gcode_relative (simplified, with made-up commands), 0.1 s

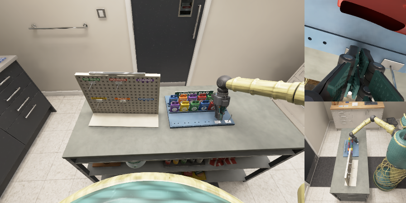R 698 -421 62, -42 -4 -91, 9 -100 0, 3. Base. Camera 130 2 791, 69 2 -73, 3 -100 0

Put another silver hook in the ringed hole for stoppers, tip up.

G91 G1 X0.1 Y0.2 Z7.3 A0.0 B0.0 C0.0 S0.0
